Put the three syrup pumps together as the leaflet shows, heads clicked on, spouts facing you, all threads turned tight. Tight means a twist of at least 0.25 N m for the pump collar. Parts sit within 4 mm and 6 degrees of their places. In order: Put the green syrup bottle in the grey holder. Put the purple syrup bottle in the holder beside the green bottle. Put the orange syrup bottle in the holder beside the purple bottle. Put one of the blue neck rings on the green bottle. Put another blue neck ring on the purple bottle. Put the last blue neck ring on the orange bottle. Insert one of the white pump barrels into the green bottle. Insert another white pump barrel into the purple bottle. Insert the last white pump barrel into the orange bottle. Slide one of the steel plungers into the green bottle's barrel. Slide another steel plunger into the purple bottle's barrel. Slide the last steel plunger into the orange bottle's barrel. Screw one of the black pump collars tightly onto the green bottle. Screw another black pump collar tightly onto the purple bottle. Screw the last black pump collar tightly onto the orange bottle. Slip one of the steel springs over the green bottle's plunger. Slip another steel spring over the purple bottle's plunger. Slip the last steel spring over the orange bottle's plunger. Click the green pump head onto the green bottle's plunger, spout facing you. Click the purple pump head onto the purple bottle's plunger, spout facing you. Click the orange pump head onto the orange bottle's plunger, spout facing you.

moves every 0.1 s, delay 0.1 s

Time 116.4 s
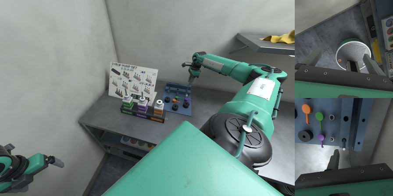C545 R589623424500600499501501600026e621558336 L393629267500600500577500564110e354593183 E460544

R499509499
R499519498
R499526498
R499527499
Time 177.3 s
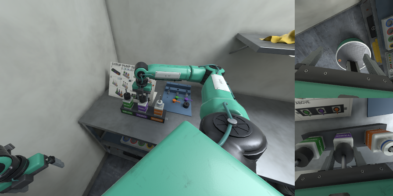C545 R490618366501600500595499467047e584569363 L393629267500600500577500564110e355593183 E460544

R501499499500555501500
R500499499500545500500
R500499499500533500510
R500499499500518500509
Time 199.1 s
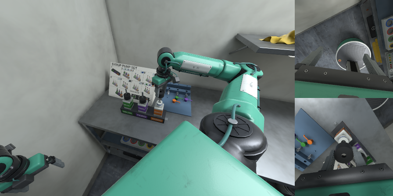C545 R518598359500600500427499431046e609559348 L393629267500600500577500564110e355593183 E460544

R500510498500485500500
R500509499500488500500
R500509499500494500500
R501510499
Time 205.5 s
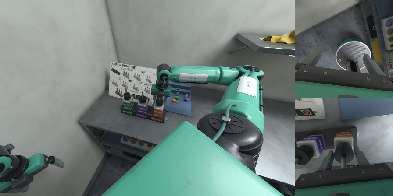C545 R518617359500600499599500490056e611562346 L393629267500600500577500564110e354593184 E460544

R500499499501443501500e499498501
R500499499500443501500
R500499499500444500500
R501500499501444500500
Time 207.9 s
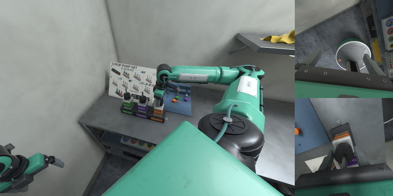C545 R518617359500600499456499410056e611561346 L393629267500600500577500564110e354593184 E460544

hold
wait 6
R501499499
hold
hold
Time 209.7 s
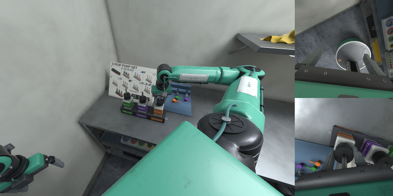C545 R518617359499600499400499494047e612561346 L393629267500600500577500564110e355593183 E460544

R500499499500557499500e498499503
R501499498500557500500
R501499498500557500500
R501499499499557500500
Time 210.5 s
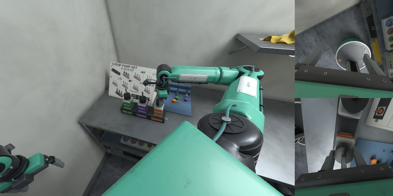C545 R518617359500600499503501600047e611562346 L393629267500600500577500564110e355593183 E460544

R501499498499557500500
R500499499499557500500
R500499499499557500500e499499502
R500499499499557500500
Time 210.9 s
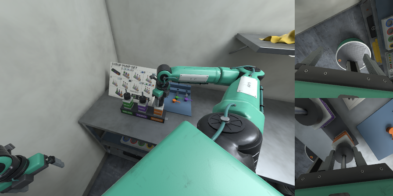C545 R518617359500600500576501565047e611562346 L393629267500600500577500564110e354593183 E460544

R500499499500557500500
R500500498500556500500
R500500498500556500500
R500499499500557500500
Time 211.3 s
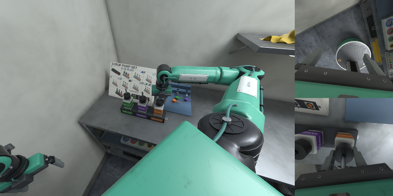C545 R518617359500600500599500487047e611561346 L393629267500600500577500564110e354593183 E460544

R500499499499557500500
R500499499499555500500
R500499499500545500500
R500499499500533500510
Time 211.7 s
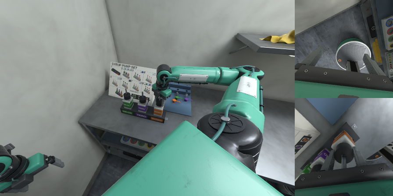C545 R518617359500600499558499419047e611562346 L393629267500600500577500564110e354593183 E460544

R500499499500518500509
hold
R500499499500501500500
R501499499500497500500
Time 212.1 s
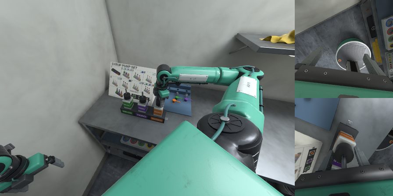C545 R518617359500600499530499405056e611562346 L393629267500600500577500563110e354593184 E460544

R501499499500483500500
R500499499501466500500e499498502
R500499498501453500500
R500499499500446500500
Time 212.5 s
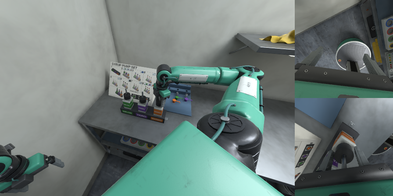C545 R518618359500600499553499415056e611562346 L393629267500600500577500564110e354593183 E460544

R501500499500444500500
R500499499500443501500
R500499499500443501500
R500499499501443500500
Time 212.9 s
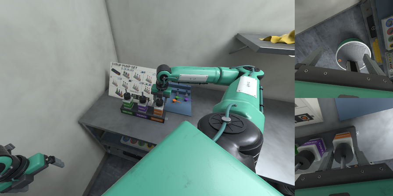C545 R518618359500600499598500479056e611562346 L393629267500600500577500564110e355593183 E460544

R500499499501443500500
R500499498500444500500
R501499498500444501500
R501499499500444501500
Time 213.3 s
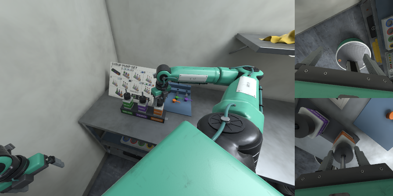C545 R518618359500600499581500559056e611562346 L393629267500600500577500564110e355593183 E460544

R501499499501443501500e499497501
R500499499501443500500
R500499499500443500500
R500499499500444500500
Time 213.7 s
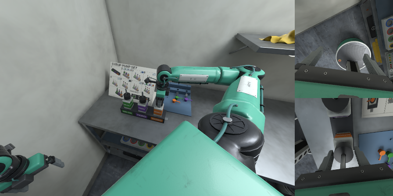C545 R518618359500600500511500599056e611561346 L393629267500600500577500564110e354593183 E460544

R500499499500443501500
R500499499500443500500
R501499499501443500500
R500499499501443501500
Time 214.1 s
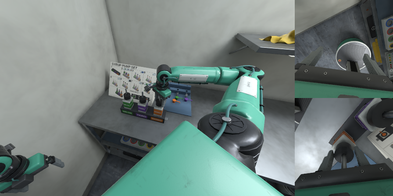C545 R518618359500600499434501575056e611562346 L393629267500600500577500564110e354593183 E460544

R500499499500444500500
R500499499500444500500
R500500499500444500500
R501499499500444500500
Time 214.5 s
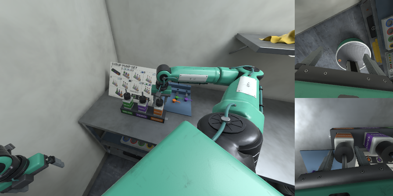C545 R518618359500600499400500502056e611562346 L393629267500600500577500564110e355593183 E460544

R501499499501443500500e500497502
R500499499501445501500
R500499499500455500500
R500499498500467500500
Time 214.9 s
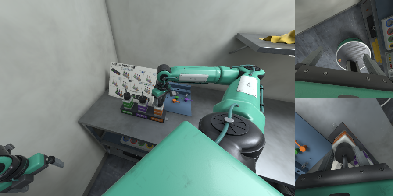C545 R518617359500600500430500428056e611561346 L393629267500600500577500564110e354593183 E460544

R500499499500482500500
hold
hold
R500499498500500500486
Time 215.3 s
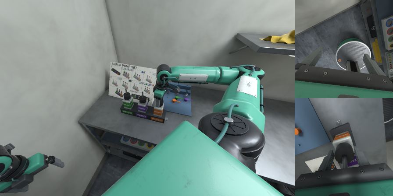C545 R518617359500600499456499410056e611561346 L393629267500600500577500564110e354593184 E460544

hold
hold
hold
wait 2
R501499499500517500500
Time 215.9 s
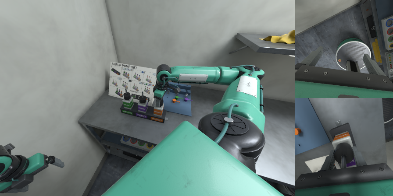C545 R518617359500600499456499410046e611561346 L393629267500600500577500564110e354593184 E460544

R501499499500536500500
R500499499500548500500
R500499499500553499500
R500499499500556499500
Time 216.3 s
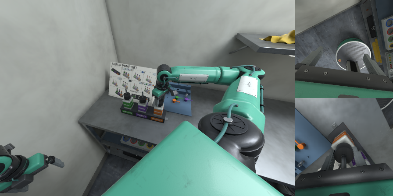C545 R518617359499600499422499437046e611561346 L393629267500600500577500564110e355593184 E460544

R501499499500557500500
R501499499500557500500
R501499499500557499500
R501499499500557499500
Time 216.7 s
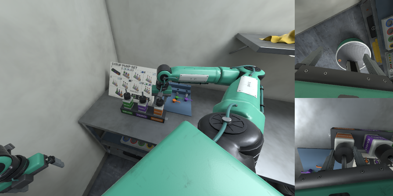C545 R518618359499600499401499515046e612561346 L393629267500600500577500564110e355593183 E460544

R501499499499556499500
R501499499499556499500
R501500498500557499500e498498503
R501500498500557499500
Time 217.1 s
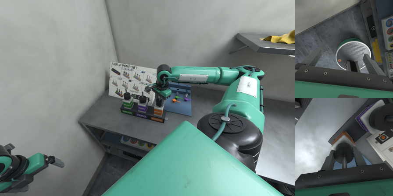C545 R518618359500600499444501583046e611562346 L393629267500600500577500564110e355593183 E460544

R501499499500557500500
R500499499499557500500
R500500499499557500500
R500500498499556500500
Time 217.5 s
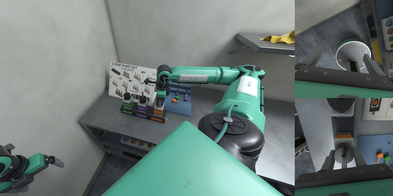C545 R518618359500600500524500597046e611561346 L393629267500600500577500564110e355593183 E460544

R500500498500556500500
R500500498499556500500
R500500499499557500500
R500499499499557500500
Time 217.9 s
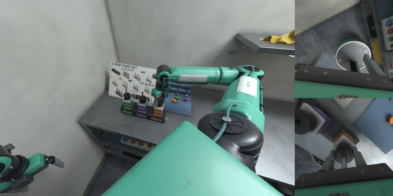C545 R518618359500600500588500548046e611562346 L393629267500600500577500564110e354593184 E460544

R500499499500557500500
R500499499500556500500
R500499499500557500500
R500499499500557500500
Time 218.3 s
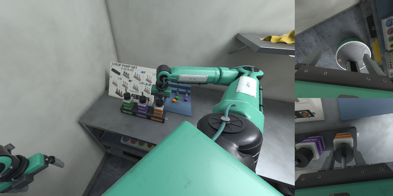C545 R518618359500600499594500467046e611562346 L393629267500600500577500564110e354593183 E460544

R500499499500555500500e499497502
R500499499500545500500
R501499499500533500510
R501499499500518500500
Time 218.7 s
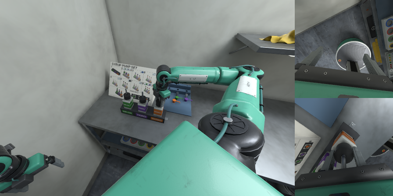C545 R518618359500600499545499411046e611561346 L393629267500600500577500564110e354593184 E460544

hold
R500499499
hold
hold
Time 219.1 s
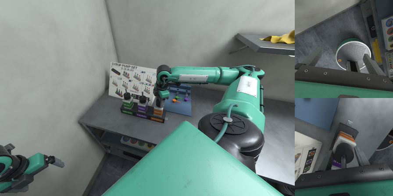C545 R518618359500600499530499405056e611561346 L393629267500600500577500564110e354593183 E460544

R500499499501497500500
R500499499501483500500
R501499498500467500500
R501499498500455500500
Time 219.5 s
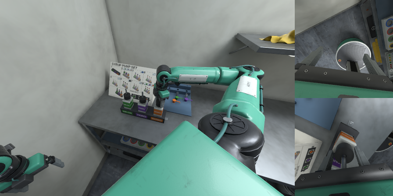C545 R518618359500600500540500408056e611561346 L393629267500600500577500564110e354593183 E460544

R500499499500448501500
R500499499500446501500
R500499499501445500500
R500499499501445500500
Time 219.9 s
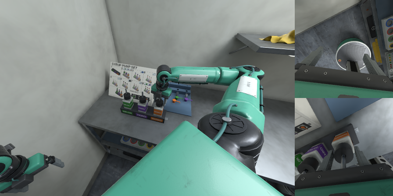C545 R518618359500600499590500457056e611561346 L393629267500600500577500564110e354593183 E460544

R500499499500445500500
R501499499500446500500
R501499499500445501500
R501499499500445501500
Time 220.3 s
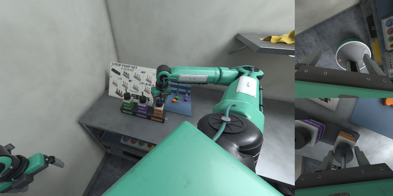C545 R518618359500600499593500536056e611562346 L393629267500600500577500564110e355593183 E460544

R500499499501445500500
R500499499501445500500
R500499499500445501500e498497502
R500499499500445501500
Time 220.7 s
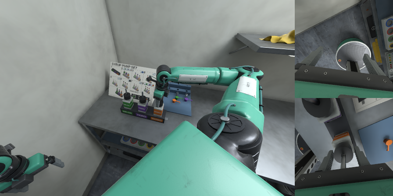C545 R518618359500600499539500592056e611562346 L393629267500600500577500564110e354593183 E460544

R500499499501445501500
R500500498501445500500
R500499499500445500500
R500499499500445500500
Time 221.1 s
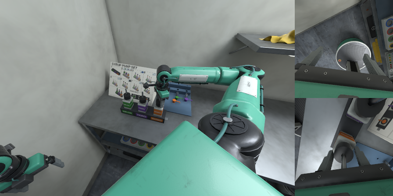C545 R518618359500600500460500592056e611561346 L393629267500600500577500564110e354593184 E460544

R501499499500447500500
R501499498500456500500
R500499499500469500500
R500499499500483500500
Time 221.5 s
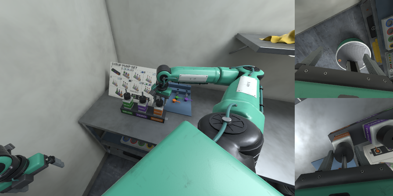C545 R518618359500600499409500541056e611562346 L393629267500600500577500564110e354593183 E460544

hold
hold
R501499499501500500486
hold
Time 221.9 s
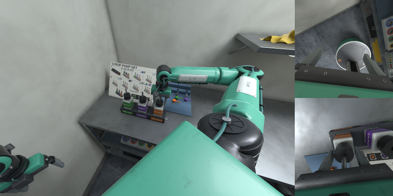C545 R518618359500600499404500526056e611562346 L393629267500600500577500564110e354593183 E460544

hold
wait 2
R500499499500500500495
hold
hold
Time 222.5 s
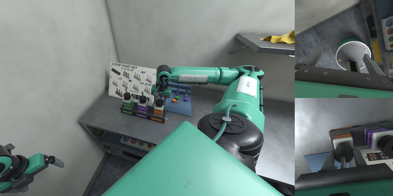C545 R518618359500600500404500526046e611562346 L393629267500600500577500564110e354593183 E460544

R500499498500517501500
R500499498500534500500
R500500499500545500500
R500500499499550500500
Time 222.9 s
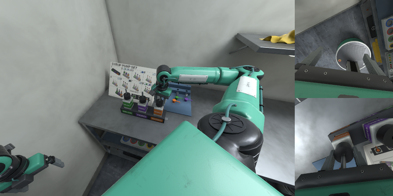C545 R518618359500600500417500555046e611562346 L393629267500600500577500564110e354593183 E460544

R500500499500553501500
R500499498500554500500
R500499499500554500500
R500499499500554500500e499497502
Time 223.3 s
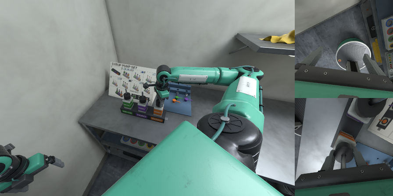C545 R518618359500600499479501598046e611562346 L393629267500600500577500564110e354593183 E460544

R500499499500554500500
R500500499500554500500
R500500499500554500500
R500500499500552500500
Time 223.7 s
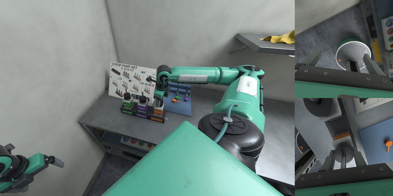C545 R518618359500600499555501584046e611561346 L393629267500600500577500564110e354593184 E460544

R500500499500542500500
R500500499500532500504
R501499499500525500500
R501499500500521500500
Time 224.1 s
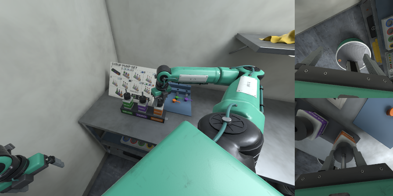C545 R518618359500600499591501540046e611561346 L393629267500600500577500564110e354593184 E460544

R500499500500522499500
R500499499500524499500
R501499499500526500500
R501499500500527500500
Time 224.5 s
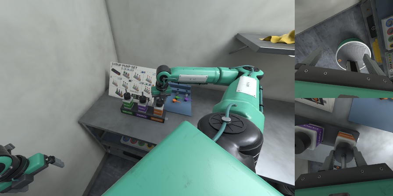C545 R518618359500600500600500510047e611562346 L393629267500600500577500564110e355593184 E460544

R501499499500523500500
R501499499500517500500
R501499499500510500504
hold
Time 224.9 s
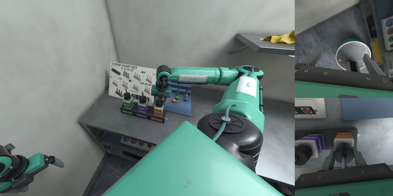C545 R518618359500600500599500483047e611562346 L393629267500600500577500563110e355593183 E460544

hold
hold
hold
R501499498500502500516
hold
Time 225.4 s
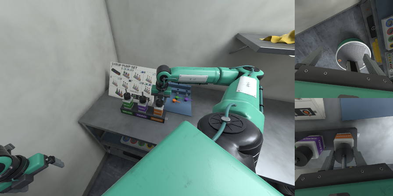C545 R518618359500600500598500481057e611562346 L393629267500600500577500564110e355593183 E460544

hold
hold
R500494499
R500484499
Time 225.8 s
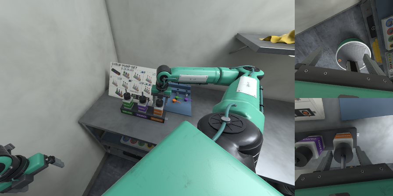C545 R518618359500600499598500480063e611562346 L393629267500600500577500564110e354593183 E460544

R500474499
R500469499
R500467499
R500467499
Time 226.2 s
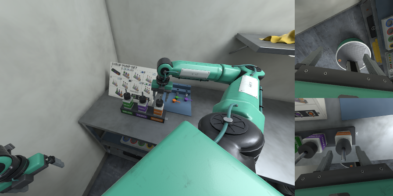C545 R518607359500600500598500480063e611561346 L393629267500600500577500564110e354593184 E460544

R502472501
R504481507
R509493519500499500500
R516505532
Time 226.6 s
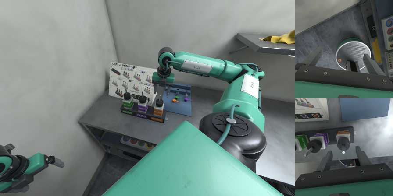C545 R519597361500600500598500480063e610560347 L393629267500600500577500564110e355593184 E460544

R521516542500499500496
R523523548
R523527549501499500482
R522530548501498500500
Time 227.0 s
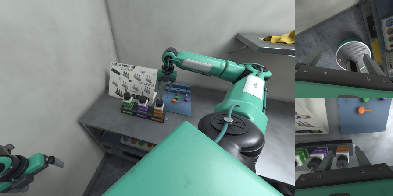C545 R528605380500600499598500482049e614559344 L393629267500600500577500564110e354593183 E460544

R522533547501498499490
R521535545501498499500
R520538543502498500500e493505508
R520540542
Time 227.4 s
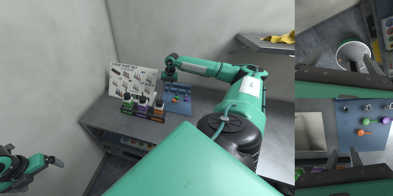C545 R537620400500600499599499485035e613561344 L393629267500600500577500564110e354593183 E460544

R519539541
R518539539501499500500
R515532533
R511524524
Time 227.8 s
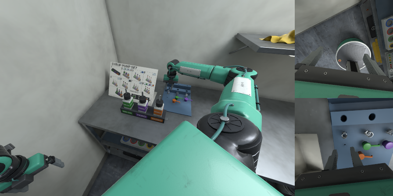C545 R545637417500600499599500486035e608564348 L393629267500600500577500564110e354593183 E460544

R506514514
hold
hold
R499499498
